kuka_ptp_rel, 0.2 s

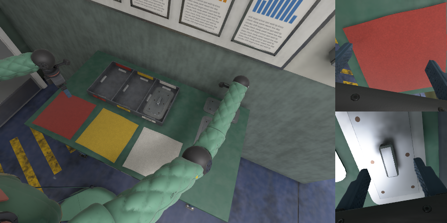R joints 53 26 -19 42 31 -93 -98, 988 -556 862, 0 0 -100, 100 1 0, 66. L joints 29 55 -40 124 61 -102 27, 598 310 943, 0 0 -100, -41 -91 0, 110. Torso joints 796. Base. Camera 267 -377 1735, 50 13 -86, 40 -91 10

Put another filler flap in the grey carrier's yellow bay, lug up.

R: PTP_REL {A1 -0.12, A2 -0.09, A3 -0.02, A4 -0.26, A5 -0.03, A6 0.33, A7 -0.05}
L: PTP_REL {A1 0.03, A2 -0.03, A3 -0.01, A4 -0.05, A5 0.01, A6 -0.02, A7 -0.02}
